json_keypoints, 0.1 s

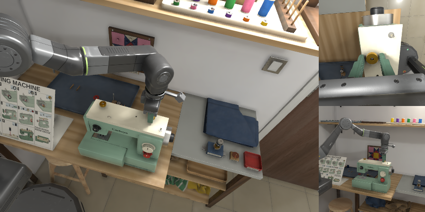R 421 -539 288, 0 0 -100, -100 -2 0, 34. Base. Camera -25 -602 892, 64 6 -77, 23 -96 12
{"arm": {"points": [421.3, -538.6, 407.7, 447.8, -538.5, 287.7, 394.2, -539.7, 287.8]}, "base": [0.0, 0.0, 0.000]}

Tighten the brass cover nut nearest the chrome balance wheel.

{"arm": {"points": [421.3, -539.4, 407.7, 442.3, -531.4, 287.6, 399.9, -548.3, 287.8]}}
